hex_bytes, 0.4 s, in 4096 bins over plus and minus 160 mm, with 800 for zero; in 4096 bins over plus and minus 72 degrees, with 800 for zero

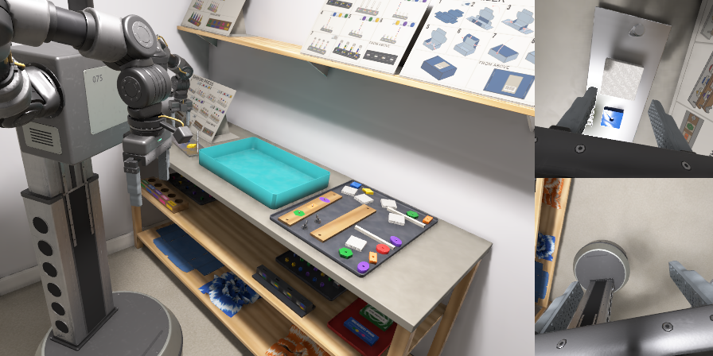R -208 383 694, 0 100 0, -21 0 -98, 110. L -389 648 1863, 0 100 0, 83 0 56, 66. Base. Camera 733, 4 44 90, 100 -9 0

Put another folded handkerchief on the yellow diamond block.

800800800800800800000404ACC5837FF7FA7C55F9800800800
